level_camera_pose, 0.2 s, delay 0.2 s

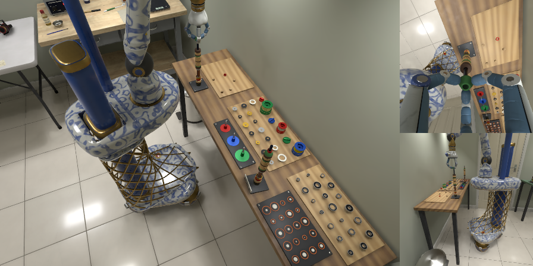R -17 679 1064, -1 100 -1, 91 1 -42, 23, tips 0 -20 133, 17 9 132, -17 9 133. Base. Camera 1760, -1 81 59, 100 1 0
R496670516499600499591501458023t500500500i500500500m500500500 B500500500

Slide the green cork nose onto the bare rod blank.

R496671516499600500591501458008t500503498i494498497m506497496
